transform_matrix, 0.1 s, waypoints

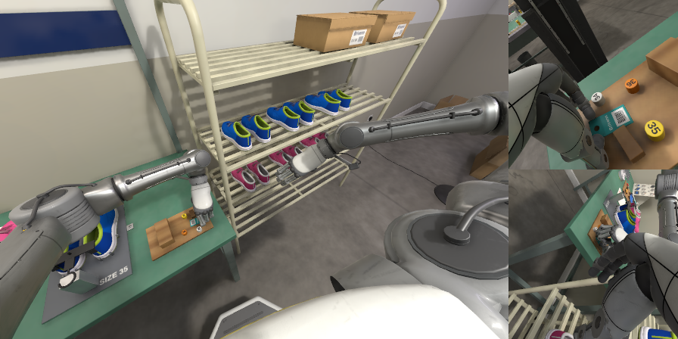R 464 -317 156, 44 8 -90, -16 99 1, 70, tips 12 8 134, 25 94 136, 6 94 136, -11 94 131. L 507 34 14, -5 12 -99, 100 4 -5, 12, tips 16 -30 123, 18 -69 124, 7 -47 76, -11 -44 67. Base. Camera 130 -33 623, 65 -26 -72, -38 -93 0
right matrix: -0.885 -0.157 0.438 0.464 -0.137 0.988 0.078 -0.317 -0.444 0.009 -0.896 0.156; gripper: 0.070; thumb: 0.012 0.008 0.134; index: 0.025 0.094 0.136; middle: 0.006 0.094 0.136; ring: -0.011 0.094 0.131
left matrix: -0.037 0.998 -0.054 0.507 0.992 0.043 0.121 0.034 0.123 -0.049 -0.991 0.014; gripper: 0.012; thumb: 0.016 -0.030 0.123; index: 0.018 -0.069 0.124; middle: 0.007 -0.047 0.076; ring: -0.011 -0.044 0.067
base: 0.000 0.000 0.000

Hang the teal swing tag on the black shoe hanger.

right matrix: -0.885 -0.157 0.438 0.464 -0.137 0.988 0.077 -0.318 -0.444 0.008 -0.896 0.156
left matrix: -0.037 0.998 -0.054 0.507 0.992 0.043 0.121 0.037 0.123 -0.049 -0.991 0.029; gripper: 0.000; thumb: 0.016 -0.032 0.122; index: 0.018 -0.067 0.123
